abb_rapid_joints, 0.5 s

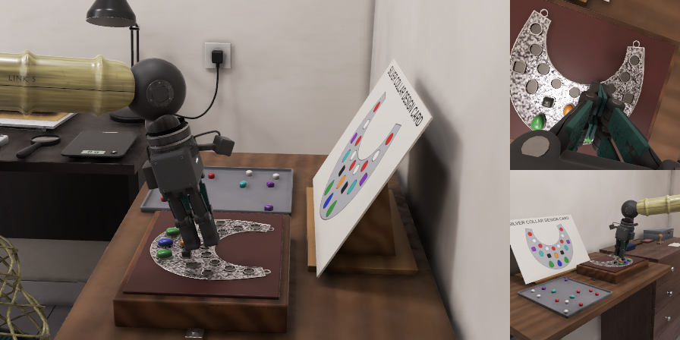R joints 125 55 54 93 -77 -69 22, 835 -405 927, 25 4 -97, 17 -99 0, 0. Torso joints 484. Base. Camera 1123 -1292 1380, -21 91 -35, 97 23 1
MoveAbsJ [124.7,54.7,54.0,92.9,-76.6,-69.2,22.5], vmax, fine, tool0;
g_MoveTo 0.0;
Set_torso [484.1];
Set_base [0.0,0.0,0.0];

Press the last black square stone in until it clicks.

MoveAbsJ [124.1,54.7,53.6,92.9,-76.9,-68.3,22.5], vmax, fine, tool0;
